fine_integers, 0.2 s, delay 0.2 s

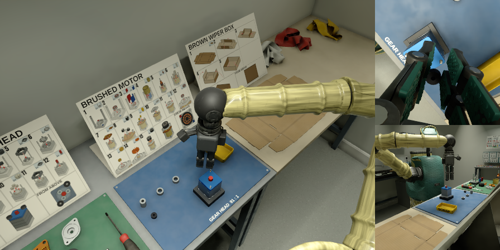R 561 -116 167, 0 1 -100, 86 -52 0, 19. Camera 113 147 890, 61 -28 -74, -40 -92 1
56060,-11617,16702,-27310,-15392,-125,1863

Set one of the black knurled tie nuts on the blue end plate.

56840,-12523,16832,-26903,-16284,-108,1285
